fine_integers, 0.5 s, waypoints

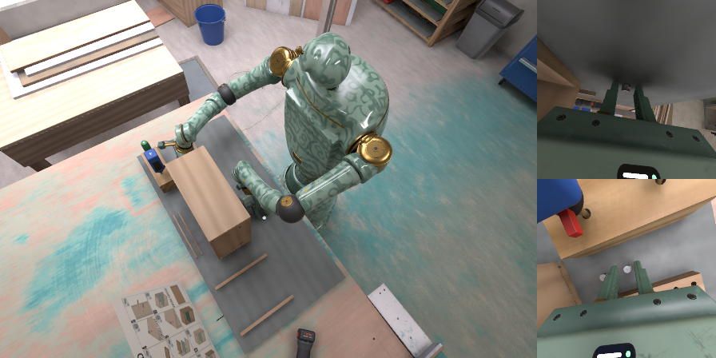R 584 -272 49, 33 -5 -94, -13 -99 0, 27. L 402 115 28, 1 71 -70, -100 0 -1, 27. Base. Camera 647 444 1183, -28 -35 -89, -83 56 4
58436,-27202,4933,30652,-2066,5325,2700,40217,11536,2817,-17574,17480,7197,2737,0,0,0

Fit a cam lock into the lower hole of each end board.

58517,-27183,3056,30678,-2070,5315,2700,40248,11598,4325,-17789,17710,6972,2737,-1,8,1
